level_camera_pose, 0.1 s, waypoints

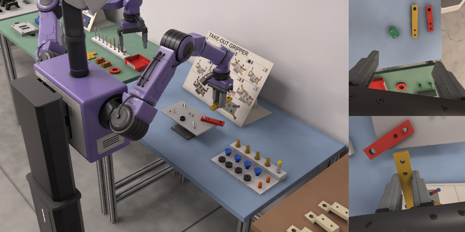R 196 963 1525, 1 100 0, -71 0 70, 21. L -168 807 1728, 0 100 0, -95 0 -33, 94. Base. Camera 1938, 1 56 83, 100 -1 0
R549741631501600500429500570021 L458702682500600500405500467094 B500500500

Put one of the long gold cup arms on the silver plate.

R523737648500600500400500495000 L458702682500600500405500469094
